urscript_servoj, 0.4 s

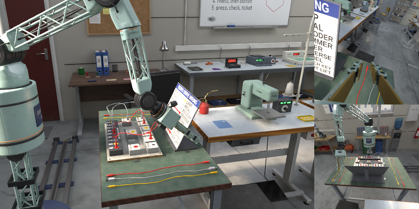R joints 28 63 106 140 38 2, 926 -329 950, 74 6 -68, 17 -98 10, 31. Torso joints 346. Base. Camera 489 -1459 1556, 20 92 -34, 98 -21 0
servoj([0.4932, 1.0965, 1.8483, 2.4461, 0.6703, 0.0303])
rq_move(210)
set_torso([0.346])
set_base([0.000, 0.000, 0.0000])

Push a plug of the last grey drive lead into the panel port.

servoj([0.5329, 1.2780, 1.6919, 2.5708, 0.8663, 0.0795])
set_base([0.000, 0.000, -0.0001])
